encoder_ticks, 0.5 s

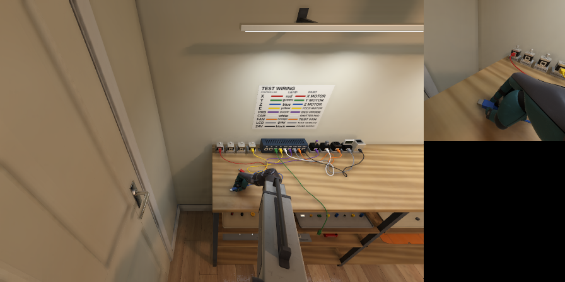R joints 33 70 69 50 -61 -46, 591 -165 864, -1 50 -86, 100 3 0, 0, tips 16 34 121, 17 60 122, 6 33 80, -9 30 73, -17 31 63. Torso joints 714. Base. Camera 35 145 1704, 74 -23 -64, -30 -95 0
2424,2849,69,2620,1352,1523,0,16,34,121,17,60,122,6,33,80,-9,30,73,-17,31,63,714,0,0,2048

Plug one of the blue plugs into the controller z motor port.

2423,2865,65,2614,1343,1538,1,16,41,119,17,54,121,7,31,72,-8,28,66,-16,31,59,714,0,0,2048
